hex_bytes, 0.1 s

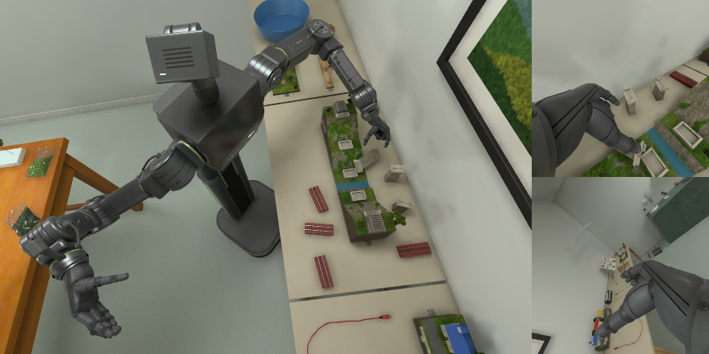R -333 517 -3, 98 10 -14, -16 22 -96, 81, tips 13 -10 103, 18 89 104, 3 90 105, -11 90 102, -24 88 86. L 345 917 566, -16 85 -50, -99 -14 8, 49, tips 13 2 105, 13 -81 105, 5 -37 63, -8 -34 55, -18 -33 50. Base. Camera 1115, -9 90 43, 100 10 0

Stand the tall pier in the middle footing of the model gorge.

8008008008008008000008008008008008008008008008008008008008008008007F67FB81977C782879665800800800800800800800800800800800800800800800800800800
